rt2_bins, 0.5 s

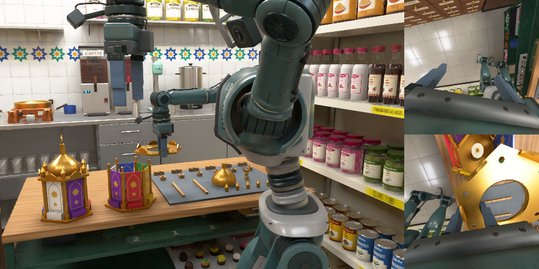R 382 -348 206, -1 0 -100, 42 -91 0, 39. L 305 359 484, 0 0 -100, 0 -100 0, 110. Base. Camera 127 1002 538, 7 -98 -19, -100 -7 -1

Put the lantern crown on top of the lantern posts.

0 194 173 122 128 127 132 255 128 128 128 128 128 128 0 128 128 128
